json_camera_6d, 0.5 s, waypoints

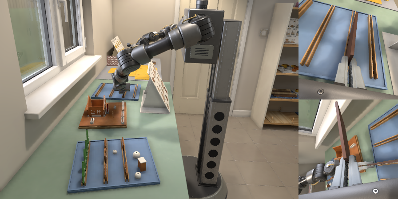R -173 -290 1664, -62 66 -42, -9 46 88, 5. L -184 -64 1631, 0 21 98, 100 5 -1, 5. Base. Camera 636, 3 -92 -38
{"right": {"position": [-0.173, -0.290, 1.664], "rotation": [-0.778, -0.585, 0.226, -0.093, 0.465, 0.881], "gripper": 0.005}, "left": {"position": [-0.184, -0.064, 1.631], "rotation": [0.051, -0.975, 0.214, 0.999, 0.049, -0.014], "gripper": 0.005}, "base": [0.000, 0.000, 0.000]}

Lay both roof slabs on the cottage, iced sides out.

{"right": {"position": [-0.173, -0.290, 1.665], "rotation": [-0.778, -0.586, 0.226, -0.094, 0.465, 0.880], "gripper": 0.000}, "left": {"position": [-0.193, -0.100, 1.571], "rotation": [-0.242, -0.949, 0.203, 0.959, -0.201, 0.202], "gripper": 0.000}, "base": [0.000, 0.000, 0.001]}
